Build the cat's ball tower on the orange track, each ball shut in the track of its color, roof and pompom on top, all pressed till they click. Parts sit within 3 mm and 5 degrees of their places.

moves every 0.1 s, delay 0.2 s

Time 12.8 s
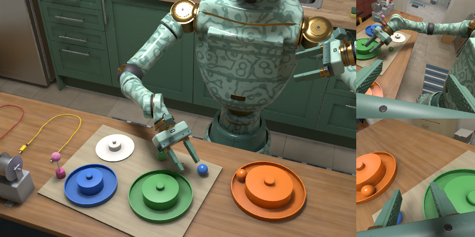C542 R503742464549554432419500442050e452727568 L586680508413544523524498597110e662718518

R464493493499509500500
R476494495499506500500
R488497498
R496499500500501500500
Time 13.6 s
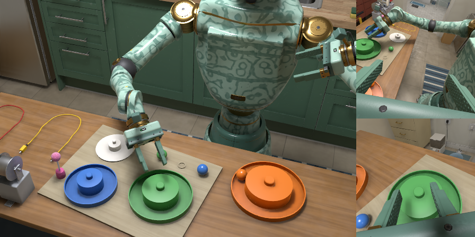C542 R483738460537553424410500456050e448725571 L586680508413544523524498597110e662718518

R506518487
R505517489
R504514492
R503511495
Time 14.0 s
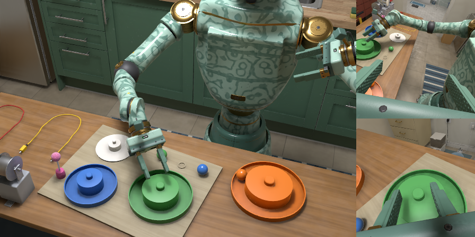C542 R485745455538553424410500456050e453727567 L586680508413545523524498597110e662718518

R502510496
R502510497
R501506498
R501501500
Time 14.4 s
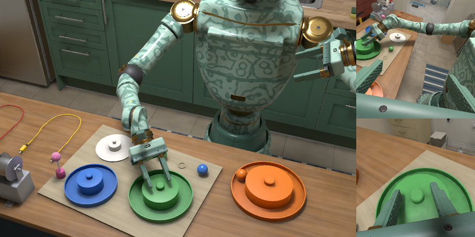C542 R487750453538553424410500456050e456729565 L586680508413545523524498597110e662718518

R500499501
hold
R500500500500500500460
R500500500500500500460
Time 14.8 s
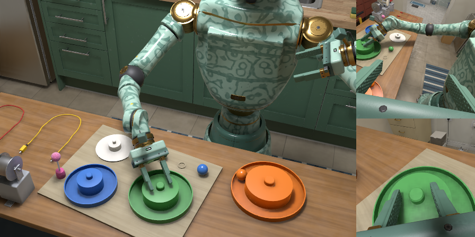C542 R487751453537553424410500456050e456729565 L586680508413544523524498597110e662718518

R500499501500500500464
hold
hold
hold
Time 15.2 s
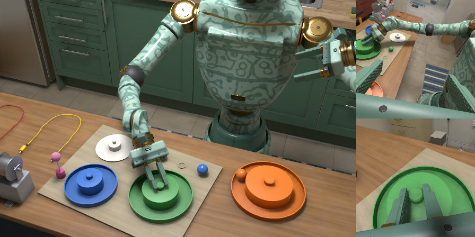C542 R487752453538553424410500456024e456729565 L586680508413544523524498597110e662718518

R504487500
R510476501
R523472502500499500500
R535473503500496500500
R542479503500491500500
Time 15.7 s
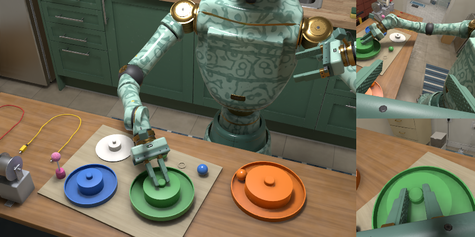C542 R490745453537553424410500456024e455727564 L586680508413544523524498597110e662718518

R545484504500486500500
R548488504500485499500
R551490504500486499500
R552490505499488500500
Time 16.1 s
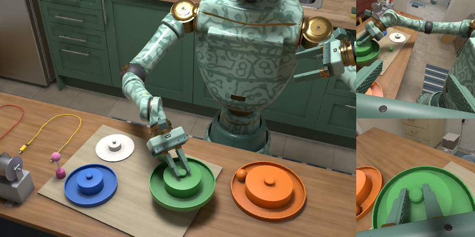C542 R506738454546554430417500445024e458724559 L586680508413544523524498597110e662718518

R552491505499488500500e523499484
R551492505500487500500
R549493505500486500500
R546495505500487500500
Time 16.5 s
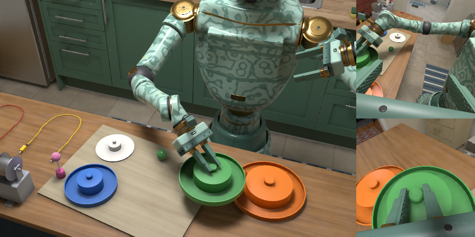C542 R532733456561553442431500428024e470722550 L586680508413545523524498597110e662718518

R541498504500491500500
R532504503500496500500
R521508502
R510505502
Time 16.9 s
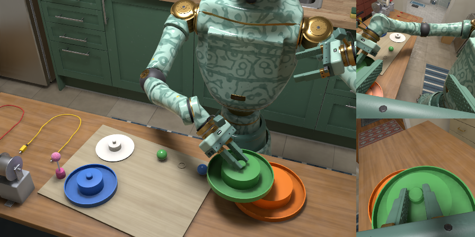C542 R551733457570553453444500417024e480720545 L586680508413545523524498597110e662718518

R503501501
hold
hold
R509500502
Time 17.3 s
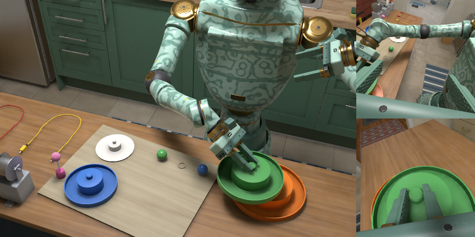C542 R555735458570553453444500417024e481721545 L586680508413544523524498597110e662718518

R519501504
R526501505
R529502505
R524502505
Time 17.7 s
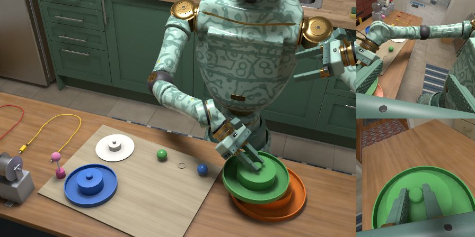C542 R562735459570553453444500417024e485721544 L586680508413544523524498597110e662718518

R516502504
R509503503
R505505501
R502506500
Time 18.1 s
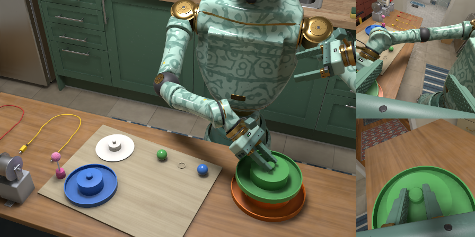C542 R570737460570553453444500417024e489722543 L586680508413544523524498597110e662718518

R500506501
R499507501
R499509501
R499511500
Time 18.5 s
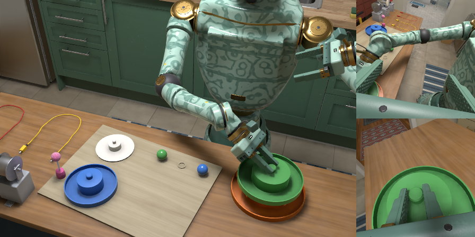C542 R571740460570553453444500417024e490724543 L586680508413544523524498597110e662718518

R499511500
R499514501
R499518501
R499518500
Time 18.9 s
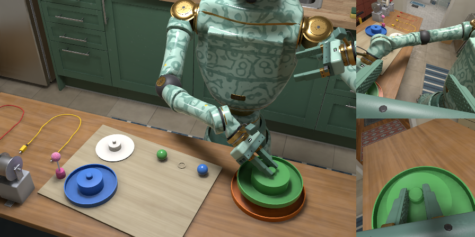C542 R571742460571551452444500417025e490726544 L586680508413545523524499597110e662718518

R499518500
hold
R499517500
R499511500
R499504500
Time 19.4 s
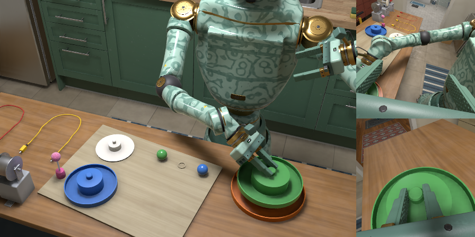C542 R571743460572550451444499417024e490727545 L586680508413545523524499597110e662718518

R499497501
R499491501
R499490501
R500492501 L500499502
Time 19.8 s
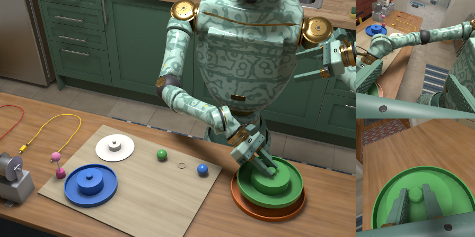C542 R571742460570554453444501417025e490724544 L586681508413544523524498597110e662718518

hold
hold
hold
hold
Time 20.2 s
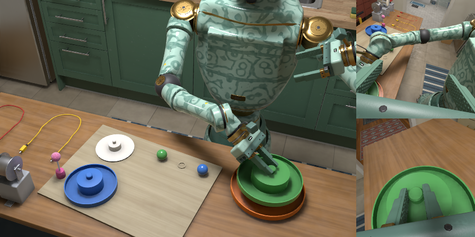C542 R571741460570554453444501417024e490724543 L586680508413544523524498597110e662718518

R500500501
R500503501
R500504501e502507502
R500503501e502506502
hold
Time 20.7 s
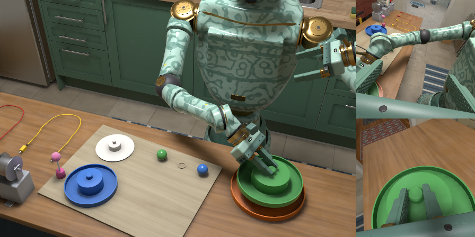C542 R571742460570554453444500417024e491725544 L586680508413544523524498597110e662718518

R500500501500500500525
hold
hold
hold
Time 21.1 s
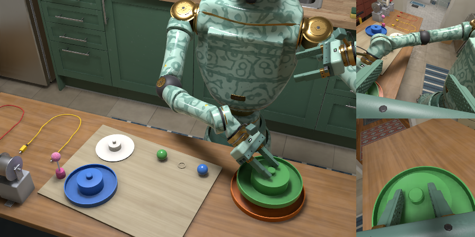C542 R571742460570553452444500417049e491726544 L586680508413544523524498597110e662718518

R499498501
R496489503
R491480506
R478481513
R465487520500501500506
